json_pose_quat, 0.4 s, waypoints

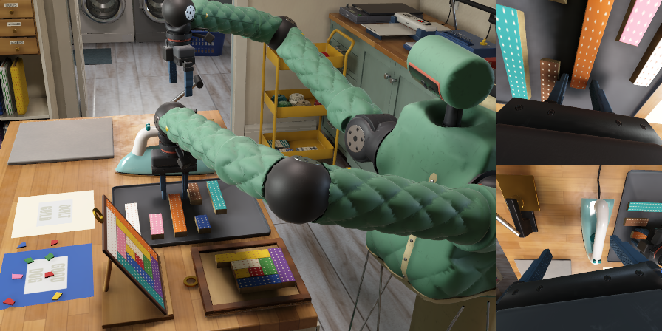R 527 -568 1135, 0 0 -100, 0 100 0, 110. L 637 -342 928, 1 -1 -100, 96 -27 1, 41. Camera 1068 863 1669, -42 -78 -46, -89 46 3
{"right": {"position": [0.527, -0.568, 1.135], "rotation": [0.001, 0.000, -1.000, -0.001], "gripper": 0.110}, "left": {"position": [0.637, -0.342, 0.928], "rotation": [0.004, 0.797, 0.604, 0.000], "gripper": 0.041}}

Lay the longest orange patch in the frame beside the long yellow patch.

{"left": {"rotation": [0.003, 0.799, 0.602, 0.000], "gripper": 0.020}}
